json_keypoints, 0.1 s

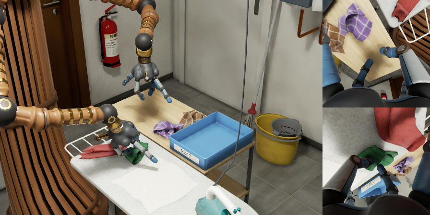R 591 -36 926, 7 47 -88, 21 86 47, 12, tips 0 -15 179, 145 0 158, 0 16 179, -143 0 160. L 496 242 1038, 0 0 -100, -15 -99 0, 34, tips 0 27 179, 146 0 157, 0 -27 179, -146 0 158. Base. Camera 1538 -1377 2124, -44 74 -52, 87 50 -2
{"right": {"points": [582.4, -92.6, 1031.3, 587.6, -50.1, 918.1, 594.2, -22.8, 933.1], "thumb": [0.0, -15.4, 178.6], "index": [145.2, 0.0, 158.0], "middle": [-0.2, 16.1, 178.8], "ring": [-143.0, 0.0, 160.3]}, "left": {"points": [495.9, 241.5, 1157.6, 491.7, 215.1, 1037.6, 500.0, 268.4, 1037.7], "thumb": [0.0, 26.7, 178.7], "index": [146.0, 0.0, 157.5], "middle": [-0.3, -26.8, 179.3], "ring": [-145.7, 0.0, 157.7]}, "base": [0.0, 0.0, 0.000]}

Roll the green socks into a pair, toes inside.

{"right": {"points": [581.7, -107.8, 1026.4, 587.9, -51.5, 920.1, 591.3, -34.9, 931.0], "thumb": [0.0, -12.4, 178.6], "index": [146.2, 0.0, 157.0], "middle": [-0.2, 13.1, 178.8], "ring": [-146.1, 0.0, 157.3]}, "left": {"points": [495.7, 241.0, 1157.8, 491.5, 214.7, 1037.7, 499.9, 268.3, 1037.9], "index": [146.4, 0.0, 157.4], "middle": [-0.3, -26.7, 179.3], "ring": [-146.0, 0.0, 157.4]}, "base": [0.2, -0.1, 0.000]}
